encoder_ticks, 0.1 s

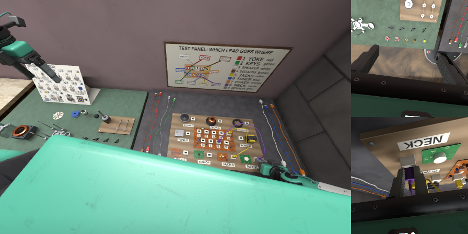R joints 57 84 -123 120 -24 -35 108, 365 -436 49, 62 6 -79, -10 100 0, 17. L joints -47 82 72 111 94 -115 15, 378 581 467, 0 0 -100, 0 -100 0, 110. Torso joints 805. Base. Camera 121 14 762, 52 11 -85, 20 -98 0
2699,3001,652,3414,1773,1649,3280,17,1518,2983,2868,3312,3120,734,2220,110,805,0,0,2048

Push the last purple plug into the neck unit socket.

2700,3001,652,3414,1775,1650,3279,30,1518,2983,2868,3312,3120,734,2220,110,805,0,0,2048
